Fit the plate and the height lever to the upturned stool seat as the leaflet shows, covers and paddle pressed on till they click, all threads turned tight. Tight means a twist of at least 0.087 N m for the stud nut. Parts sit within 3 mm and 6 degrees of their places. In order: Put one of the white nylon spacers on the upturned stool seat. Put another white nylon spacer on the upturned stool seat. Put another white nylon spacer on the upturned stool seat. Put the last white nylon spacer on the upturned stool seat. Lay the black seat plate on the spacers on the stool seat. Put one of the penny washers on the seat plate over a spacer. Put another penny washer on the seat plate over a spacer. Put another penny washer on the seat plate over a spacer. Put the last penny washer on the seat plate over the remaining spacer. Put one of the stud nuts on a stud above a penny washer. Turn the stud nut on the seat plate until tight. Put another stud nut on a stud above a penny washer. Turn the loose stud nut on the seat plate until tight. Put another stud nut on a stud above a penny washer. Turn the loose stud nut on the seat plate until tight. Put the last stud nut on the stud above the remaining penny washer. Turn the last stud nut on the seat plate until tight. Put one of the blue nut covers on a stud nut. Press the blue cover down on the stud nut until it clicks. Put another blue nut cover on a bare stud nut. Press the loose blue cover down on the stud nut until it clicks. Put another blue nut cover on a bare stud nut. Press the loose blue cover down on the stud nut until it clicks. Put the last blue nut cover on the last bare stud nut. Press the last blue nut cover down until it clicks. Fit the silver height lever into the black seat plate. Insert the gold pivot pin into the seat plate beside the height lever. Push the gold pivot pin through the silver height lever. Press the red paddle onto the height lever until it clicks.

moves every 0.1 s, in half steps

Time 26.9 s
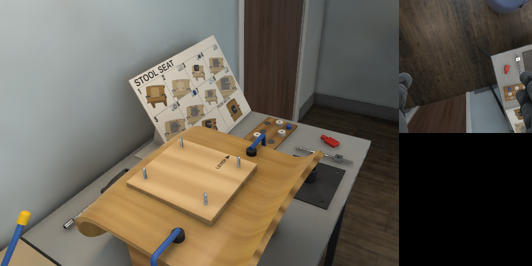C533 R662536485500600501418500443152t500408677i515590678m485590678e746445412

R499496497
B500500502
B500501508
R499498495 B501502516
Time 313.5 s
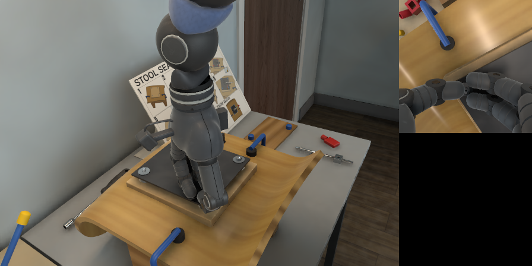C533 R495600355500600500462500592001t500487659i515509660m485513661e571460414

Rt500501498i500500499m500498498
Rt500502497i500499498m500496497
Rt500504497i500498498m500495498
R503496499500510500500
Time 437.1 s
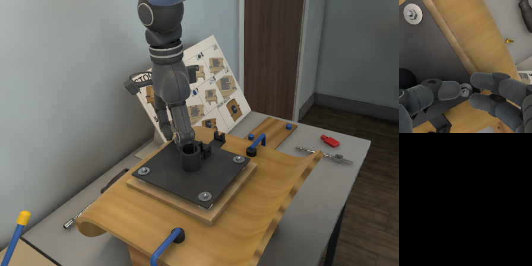C533 R483600398500600500465500594011t500483659i515516660m485516660e572441393

hold
Rt500506500i500495500m500495500
hold
Ri500495500m500495500
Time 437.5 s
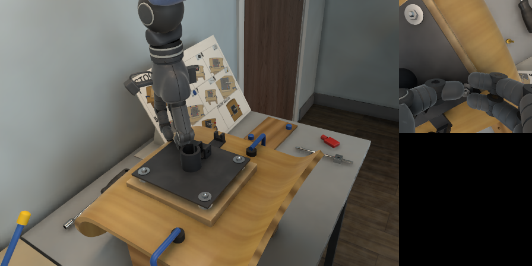C533 R483600398500600500465500594002t500487659i515512660m485513660e572441393

Rt500504500i500495500m500498500
R502498501500514500500t500500499i500501500m500499499e500520528
R501498503500538500500t500501498i500500499m500498498e515550578
R502498504500564500500t500503496i500499498m500496497e522568598
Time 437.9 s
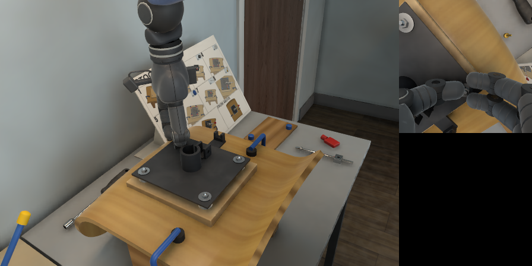C533 R483600399500600500478500598002t500487659i515510660m485513660e575445400

R503498506500586500500t500505496i500497498m500495497
R502496504503600499500m500496498
R502496504503604499500t500506497
R505496503502602501500
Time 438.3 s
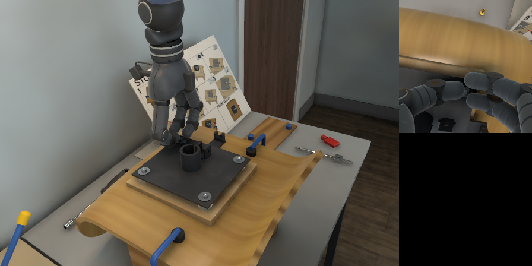C533 R483600400500600500554500584000t500487658i515508658m485513660e579455412

R507496504502602501500i500499500m500495498
R509496505501600498500
R510496503501598498500
R509498501500600500500
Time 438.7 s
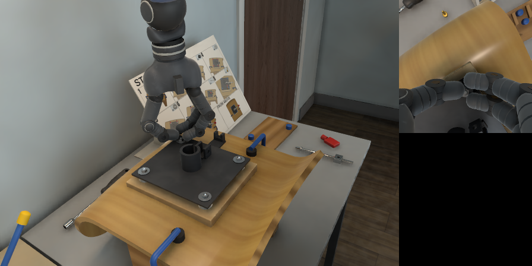C533 R484600401500600500597500525000t500487659i515507658m485512660e581462420

R509498501502598501500
R510496499503598499500t500506497m500494497
R511498497501598498500
R509498496500598500500
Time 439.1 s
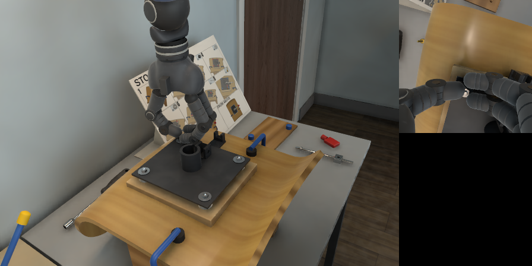C533 R485600401500600500588500453000t500488659i515507658m485513660e584469427

R509498496500598500500e502532524
R510498494500594500500
R508498493501588498500e497524517
R507498492501586498500e494510506
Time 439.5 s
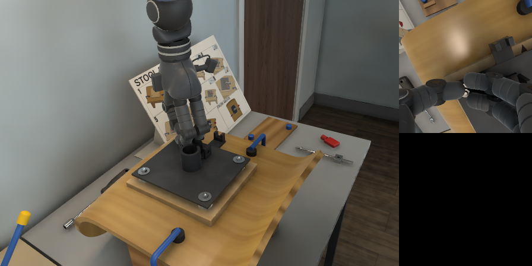C533 R486600400500600500546500411000t500488659i515507658m485513661e585474432

R505498491502588501500e494512506
R505496491502592501500
R502496492500592500500
R501498494500594500500
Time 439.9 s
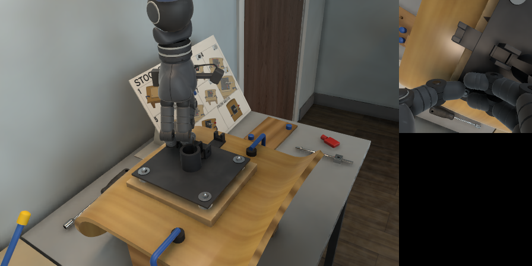C533 R486600399500600500471500404000t500488659i515507658m485513661e585478434

R500498493500596500500
R498498492500596500500
R497498494500598500500e488528514
R496496495502598501500
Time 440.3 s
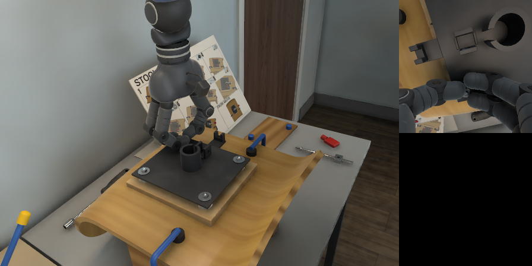C533 R486600397500600500415500448000t500488659i515507658m485513661e584484437

R496496495502598501500
R495498497500598500500
R494496499500600500500
R496496500500582500500
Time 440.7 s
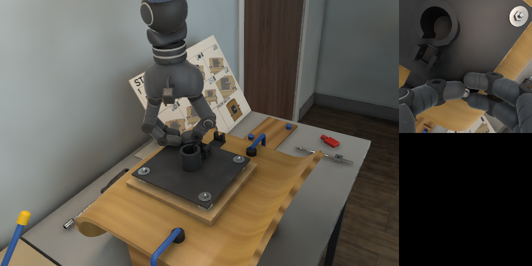C533 R484600397500600500402500518000t500488659i515507658m485513661e582490440

R498498499500540500500
R500498500502510501500
hold
hold
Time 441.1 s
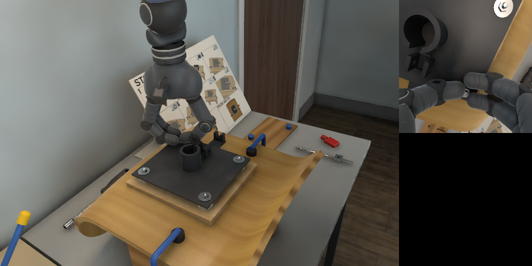C533 R484600397500600500404500528000t500488659i515507658m485513661e581492441

R503496499500494500500t500503498m500496498e502486492
R503496499500484500500t500501500m500499500e504472486
R504496500500464500500t500499500i500501500m500501500
R505496499500444500500t500497500i500503500m500503500
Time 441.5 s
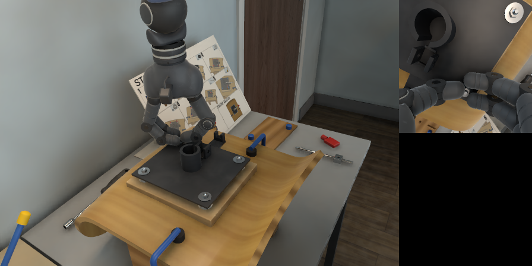C533 R484600397500600501400500510000t500487659i515507658m485513661e582487438

R507496500498424499500t500496500i500505500m500505500e505480491
R509494501498410499500t500495500i500506501m500503500
R510490499499404502500i500505502
R509486501499402502500t500499499i500504501
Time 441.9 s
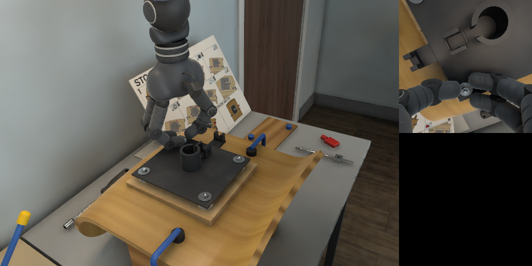C533 R486599397500600500416500446010t500482659i515513659m485517661e583482436

R508486502500402500500i500503501e505468482
R505484503500404500500e503464479
R505486503498404499500m500499499e504470481
R504490505498402499500e503474483
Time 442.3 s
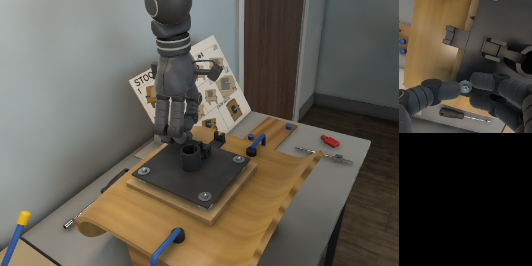C533 R486597398500600500464500407011t500483658i515516659m485516661e585474432

R503494506500402500500e501476482
R503496506500404500500
R501496505499402502500
R500498504499402502500e493476480
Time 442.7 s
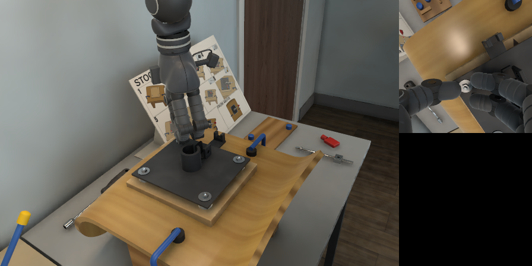C533 R486597400500600500544500410011t500483658i515516659m485516660e586468427

R500504504500402500500
R496508502500402500500
R497510501500402500500
R499512502499404502500e482482478
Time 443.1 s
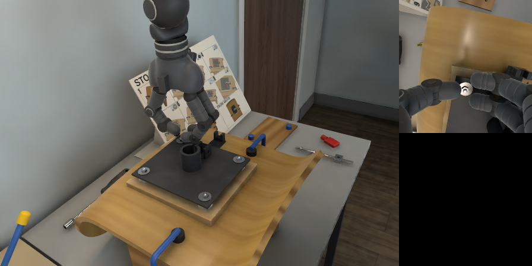C533 R485599401500600500593500463011t500483658i515516660m485516660e583463422

R500508500499434502500e487488486
hold
R503498499500496500500
hold
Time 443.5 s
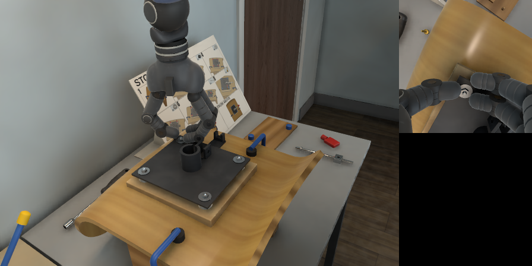C533 R485600401500600500599500483011t500483658i515516660m485516660e582460419

Rt500502500i500498500m500498500
Rt500505500i500496500m500495500
hold
Rt500504500i500496500m500495500
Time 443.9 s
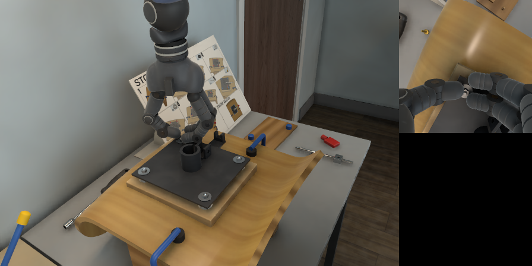C533 R485600401500600500598500483003t500486659i515512660m485512660e582460419

Rt500499500i500496500m500495500
Ri500496501m500500499
Rt500502499i500499500m500498499
Rt500511494i500494496m500491495
Rt500518488i500488491m500485491
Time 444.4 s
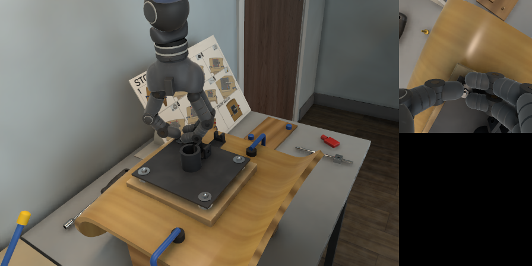C533 R485600401500600500598500482001t500487659i515508659m485512660e582460419

R504496498500518500500t500521485i500486490m500481488
R506496497500542500500i500491494
R507496495500562500500t500522484i500492496m500478487
R507496495500574500500m500477486
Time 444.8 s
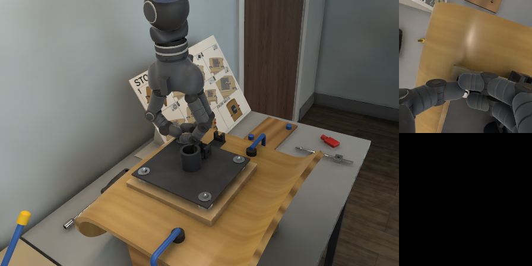C533 R485600401500600500590500457000t500488659i515500654m485513661e583463422

R508496493502578501500i500492496
R507498492502580501500t500522483i500491495m500476486
R507498492500580500500e500528521
R505498491500580500500
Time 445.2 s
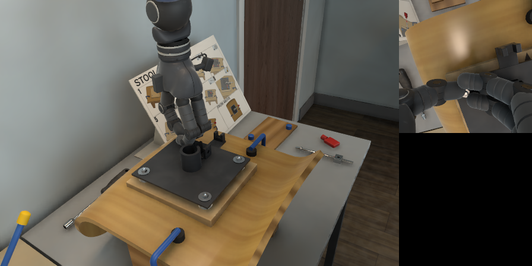C533 R486600400500600500551500414000t500488659i515499655m485513661e584468427

R505498491500580500500
R502496492500580500500
R502496492502580501500
R502496492502582501500t500523483m500475485
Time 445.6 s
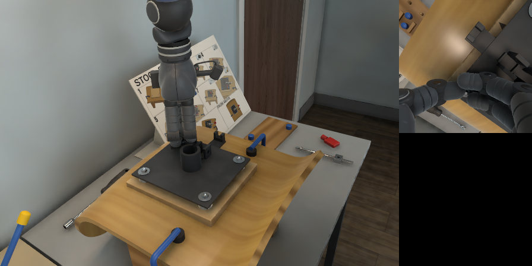C533 R486600399500600500494500400000t500488659i515499656m485513662e585474431

R501496491500582500500
R500498493500578500500e490524513
R501498494500552500500
R500498496500522500500
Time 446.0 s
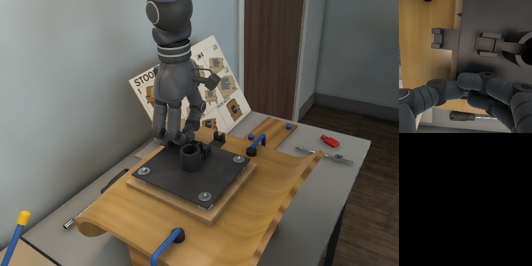C533 R486600398500600500448500415000t500489660i515499656m485513662e584478434

hold
hold
Rt500515490i500494496m500483491
Rt500503499i500499500m500497499
Rt500499500i500501500m500501500
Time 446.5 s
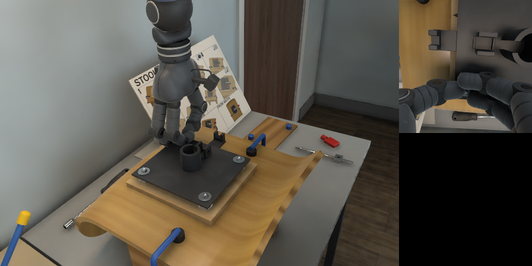C533 R486600398500600500444500417000t500488660i515499656m485513663e584478434

R502498497t500497500i500503500m500503500
Rt500496499i500504499m500505500
Rt500494499i500510501m500507500
R503496499t500496499i500512502m500507499
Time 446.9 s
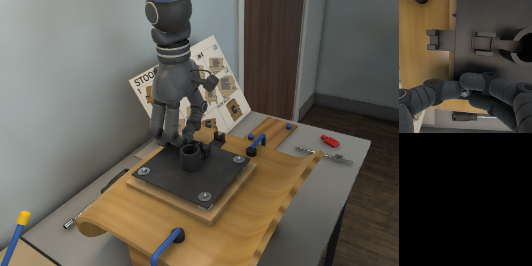C533 R486600398500600500444500417004t500484660i515504656m485516662e584478434

Rt500498499i500511503m500505498
Ri500507503m500498499
Rm500496499
Rt500501500i500502501
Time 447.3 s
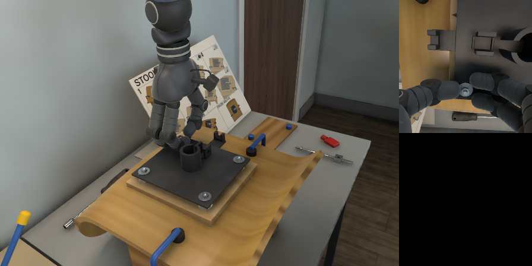C533 R486600398500600500444500417012t500482659i515515660m485518660e584478434

hold
R503494499
R503492499
R504490498
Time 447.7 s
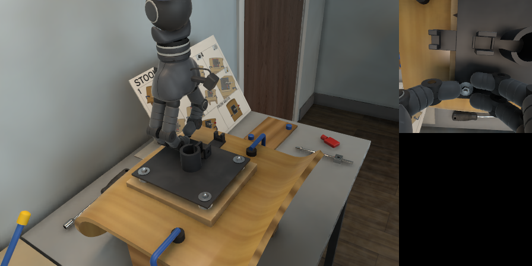C533 R486599398500600500444500417011t500483659i515516660m485517660e584478434

R502488497
R501488498
R503492499
hold
R503496499
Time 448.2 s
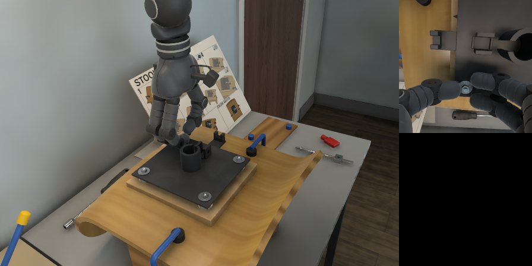C533 R486598398500600500444500417011t500483659i515516660m485517660e585477433

hold
hold
R504480500t500497500i500503500m500502500
R509468508t500494500i500506500m500505500
R523474529m500505500
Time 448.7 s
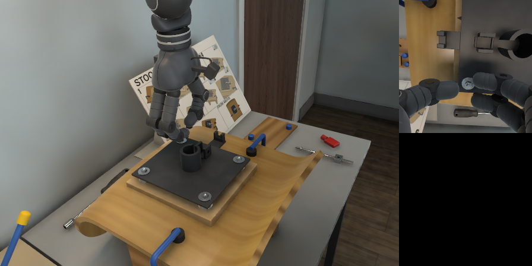C533 R487594400500600500444500417018t500479659i515520660m485520660e587475433

R536492550
R546508568
R552518578
R555522585
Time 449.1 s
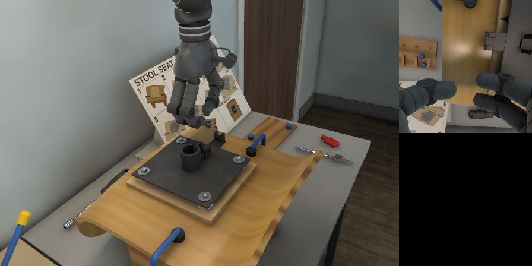C533 R497597415500600499444499417022t500477659i515522660m485522660e599476436

R557522586e550498506
R557522586
R558522584
R557524586
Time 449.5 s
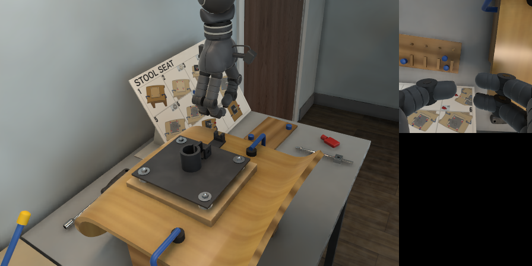C533 R507602431500600499444499417022t500477659i515522660m485522660e611476437

R559524587
R559526582
R562526582
R563528580
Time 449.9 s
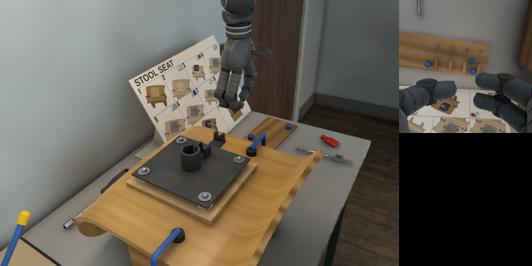C533 R521609452500600499444499417022t500477659i515522660m485522660e621476437

R564530578
R566532575
R569536569
R571540566
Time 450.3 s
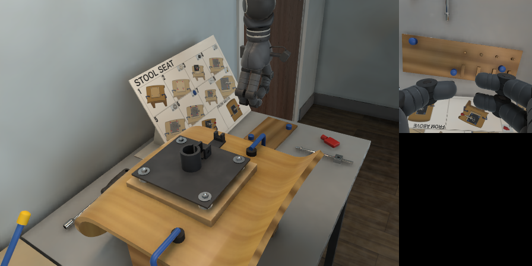C533 R535618469500600499444499417022t500477659i515522660m485522660e628477438

R573542562
R578546554
R580548546
R581550540
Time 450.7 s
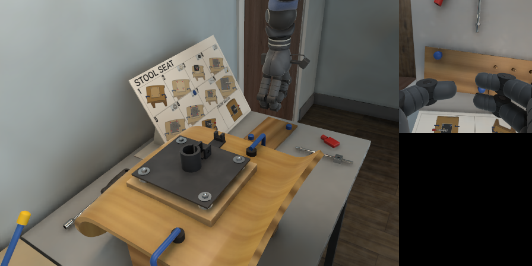C533 R550627479500600499444499417022t500477659i515522660m485522660e635479438

R577550535
R568548530
R555544525
R536538514
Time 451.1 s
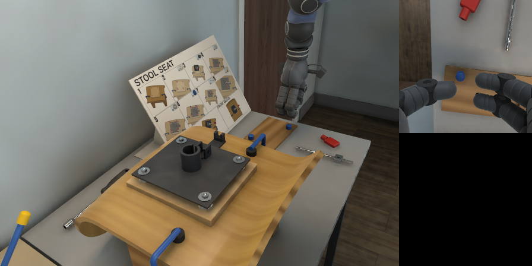C533 R565638486500600500444500417022t500477659i515522660m485522660e640482439

R519532506
R508518502
hold
hold
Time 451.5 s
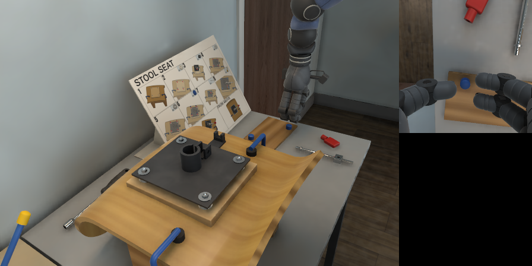C533 R567643487500600500444500417022t500477659i515522660m485522660e640484441

hold
hold
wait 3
R497498498
hold
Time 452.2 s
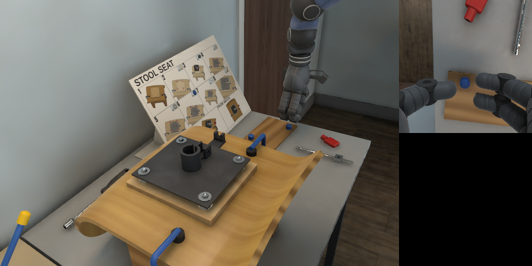C533 R567643487500600500444500417022t500477659i515522660m485522660e640484441

hold
R499496497
hold
R499500497
R497514501
R493528505
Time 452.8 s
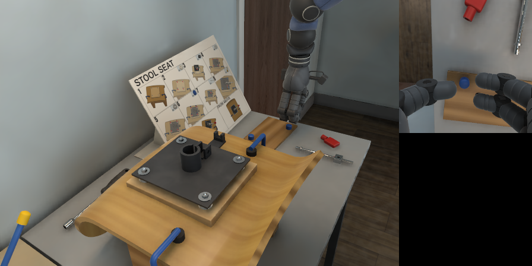C533 R567644488500600500444500417022t500477659i515522660m485522660e639485441

R493536505
R495536501
R498528499
R499518497
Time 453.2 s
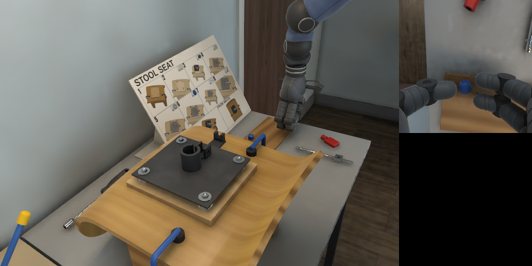C533 R565652489500600500444500417022t500477659i515522660m485522660e636490444

R501508498
hold
hold
hold
Rt500507500i500495500m500495500
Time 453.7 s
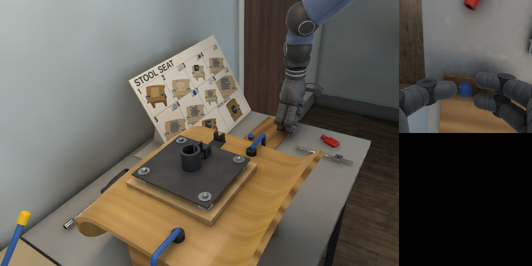C533 R565654489500600500444500417022t500477659i515522660m485522660e635491445

hold
Ri500495500m500495500
Rt500503500i500495500m500495500
Rt500503500i500495500m500495500
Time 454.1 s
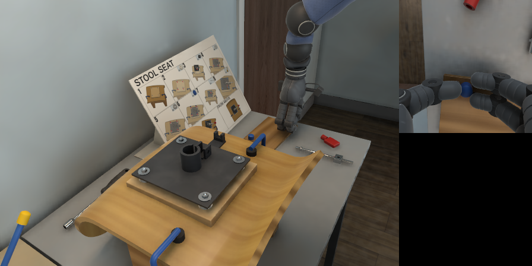C533 R565654489500600500444500417010t500483659i515515660m485517661e635491445

Rt500498499i500495500m500500499
Rt500498499i500495500m500500499
Ri500495500
Rt500499500i500495500
